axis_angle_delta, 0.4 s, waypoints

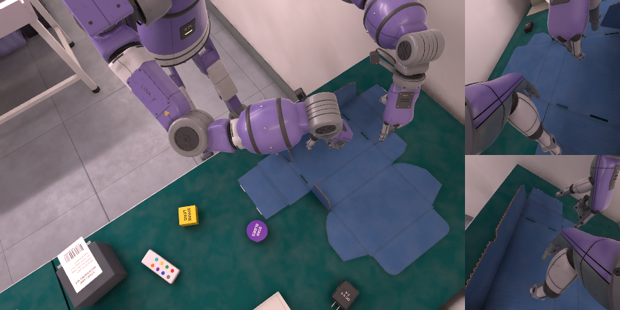R 508 93 70, -10 -27 -96, 31 91 -28, 34, tips 15 13 124, 15 80 125, 6 43 74, -10 40 66. L 565 266 77, -13 20 -97, -70 68 23, 65, tips 15 8 124, 15 -101 125, 6 -43 74, -10 -40 66. Base. Camera 674 -244 830, -36 16 -92, 61 79 -10

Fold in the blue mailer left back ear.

right position: 0.5 0.8 -5.3; rotation: 0.20 -0.39 0.90 1.4; gripper: 3.4; thumb: -0.1 0.0 0.0; index: 0.0 0.1 0.0; middle: 0.0 -0.1 0.0; ring: 0.0 0.0 0.0
left position: 1.0 6.6 0.3; rotation: -0.08 -0.17 0.98 20.4; gripper: 6.5; thumb: 0.0 -0.1 0.0; index: 0.0 0.0 0.0; middle: 0.0 0.0 0.0; ring: -0.1 0.0 0.0
base: 0.0 0.0 0.0
